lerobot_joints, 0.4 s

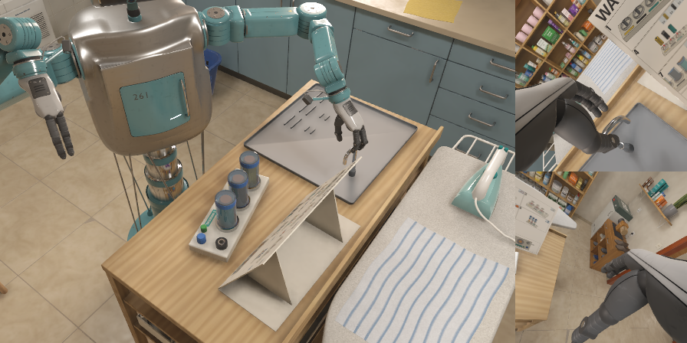R joints 106 52 -51 108 81 -112 49, 442 -273 443, 0 0 -100, 100 0 0, 96, tips 15 -12 123, 21 106 124, 4 106 125. L joints 85 79 -82 105 59 -66 48, 497 466 175, -3 5 -100, -95 -30 1, 42, tips 15 -18 124, 24 -76 126, 7 -76 126. Torso joints 364. Base. Camera 1342 -221 1142, -63 29 -72, 43 90 0
{"right_j1.pos": 106.3, "right_j2.pos": 52.3, "right_j3.pos": -50.6, "right_j4.pos": 108.4, "right_j5.pos": 80.6, "right_j6.pos": -112.0, "right_j7.pos": 48.9, "right_grip.pos": 100, "right_thumb_x.pos": 15.0, "right_thumb_y.pos": -12.0, "right_thumb_z.pos": 123.1, "right_index_x.pos": 21.2, "right_index_y.pos": 105.6, "right_index_z.pos": 124.3, "right_middle_x.pos": 4.0, "right_middle_y.pos": 106.3, "right_middle_z.pos": 125.3, "left_j1.pos": 85.5, "left_j2.pos": 79.3, "left_j3.pos": -81.6, "left_j4.pos": 104.6, "left_j5.pos": 59.4, "left_j6.pos": -65.8, "left_j7.pos": 48.1, "left_grip.pos": 44, "left_thumb_x.pos": 15.2, "left_thumb_y.pos": -18.3, "left_thumb_z.pos": 124.4, "left_index_x.pos": 23.9, "left_index_y.pos": -75.7, "left_index_z.pos": 125.8, "left_middle_x.pos": 6.9, "left_middle_y.pos": -75.6, "left_middle_z.pos": 125.6, "t1.pos": 364.5, "forward.pos": 0.0, "left.pos": 0.0, "turn_left.pos": 0.0}

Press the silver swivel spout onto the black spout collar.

{"right_j1.pos": 106.3, "right_j2.pos": 52.3, "right_j3.pos": -50.6, "right_j4.pos": 108.4, "right_j5.pos": 80.6, "right_j6.pos": -112.0, "right_j7.pos": 48.9, "right_grip.pos": 100, "right_thumb_x.pos": 15.0, "right_thumb_y.pos": -12.0, "right_thumb_z.pos": 123.1, "right_index_x.pos": 21.2, "right_index_y.pos": 105.6, "right_index_z.pos": 124.3, "right_middle_x.pos": 4.0, "right_middle_y.pos": 106.3, "right_middle_z.pos": 125.3, "left_j1.pos": 83.4, "left_j2.pos": 81.4, "left_j3.pos": -81.7, "left_j4.pos": 102.0, "left_j5.pos": 56.5, "left_j6.pos": -65.4, "left_j7.pos": 52.4, "left_grip.pos": 44, "left_thumb_x.pos": 15.4, "left_thumb_y.pos": -18.3, "left_thumb_z.pos": 124.5, "left_index_x.pos": 23.8, "left_index_y.pos": -76.1, "left_index_z.pos": 125.7, "left_middle_x.pos": 6.9, "left_middle_y.pos": -75.7, "left_middle_z.pos": 125.5, "t1.pos": 364.5, "forward.pos": -0.1, "left.pos": 0.1, "turn_left.pos": 0.0}
